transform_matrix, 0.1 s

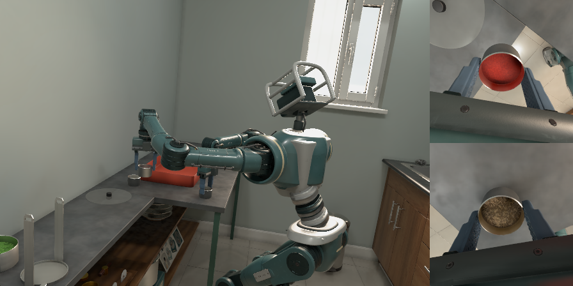R 362 139 35, 0 -1 -100, 22 -98 1, 59. L 480 396 148, -1 0 -100, -62 -79 0, 59. Base. Camera -579 1255 545, 62 -76 -20, -76 -65 10
right matrix: 0.977 0.215 0.002 0.362 0.215 -0.977 -0.005 0.139 0.001 0.005 -1.000 0.035; gripper: 0.059
left matrix: 0.788 -0.616 -0.009 0.480 -0.616 -0.788 0.002 0.396 -0.009 0.004 -1.000 0.148; gripper: 0.059
base: 0.000 0.000 0.000

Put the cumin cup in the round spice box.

right matrix: 0.977 0.215 0.007 0.362 0.215 -0.977 -0.008 0.139 0.005 0.010 -1.000 0.036; gripper: 0.051
left matrix: 0.787 -0.617 -0.009 0.480 -0.617 -0.787 0.001 0.396 -0.008 0.004 -1.000 0.148; gripper: 0.051
